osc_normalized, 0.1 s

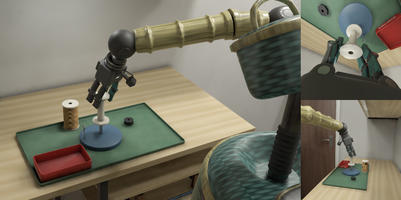R 684 231 173, 32 23 -92, -60 80 0, 52. Camera -429 436 805, 82 -28 -49, -29 -95 6

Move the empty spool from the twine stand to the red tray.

[-0.002, 0.002, 0.131, 0.000, 0.000, 0.000, 0.23]
